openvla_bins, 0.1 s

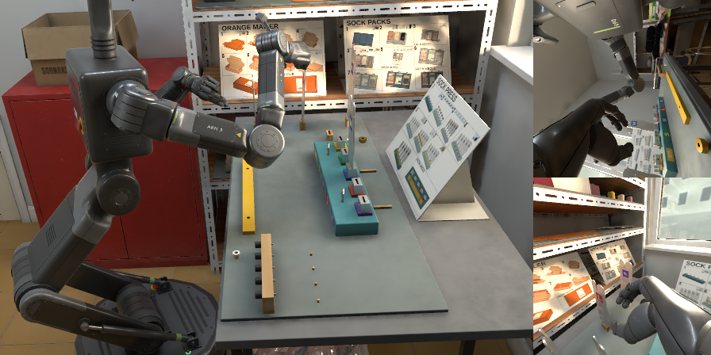R 77 -359 1674, -13 30 95, 90 -37 24, 29, tips 15 25 124, 24 68 125, 6 69 125, -11 40 66, -21 39 60. L -146 -248 1769, 86 48 -15, 15 4 99, 28, tips 15 -25 124, 24 -68 125, 7 -68 125, -10 -41 66, -22 -39 59. Base. Camera 807, -4 -87 -48

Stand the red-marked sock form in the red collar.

136 122 144 126 138 143 77 128 128 128 128 128 128 128 128 128 129 128 128 128 128 128 128 128 128 128 128 128 74 128 128 128 128 128 128 128 128 128 128 128 128 128 128 128 128 128 128
